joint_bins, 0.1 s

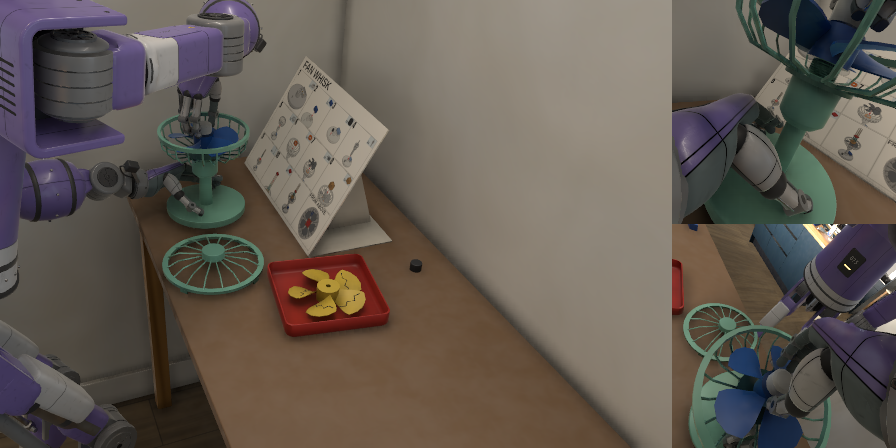R joints 106 -10 -95 41 111 -112 -141, 459 55 203, -1 2 -100, -97 -26 1, 41, tips 15 19 125, 23 75 126, 6 75 125, -10 40 66. L joints 6 1 -9 99 37 -12 21, 461 51 41, 51 -71 -50, -86 -48 -19, 96, tips 18 7 123, 21 -106 124, 4 -106 125, -12 -107 122. Torso joints 453. Base. Camera -382 -994 822, 66 53 -53, 66 -75 7

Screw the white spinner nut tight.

129 128 126 136 120 126 112 110 128 128 128 128 128 128 128 128 128 128 128 128 128 128 128 128 128 128 128 255 128 128 128 128 128 128 128 128 128 128 128 128 128 128 128 128
